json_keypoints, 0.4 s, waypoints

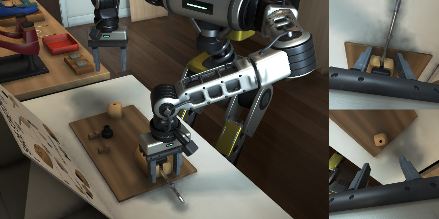R 363 -125 925, 0 0 -100, 66 -75 0, 66. L 502 216 795, -2 -3 -100, 93 -38 -1, 54. Base. Camera 1029 693 1418, -63 -57 -53, -67 74 0
{"right": {"points": [363.1, -125.4, 1045.2, 334.2, -92.8, 925.4, 390.8, -157.8, 925.0]}, "left": {"points": [504.4, 220.4, 915.3, 536.0, 202.3, 795.2, 467.8, 230.2, 795.6]}, "base": [0.0, 0.0, 0.000]}

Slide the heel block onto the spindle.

{"right": {"points": [363.0, -125.4, 1045.1, 334.1, -92.8, 925.3, 390.7, -157.8, 925.0]}, "left": {"points": [503.6, 219.6, 910.3, 535.4, 201.5, 790.2, 467.2, 229.4, 790.6]}, "base": [-0.1, 0.0, 0.000]}
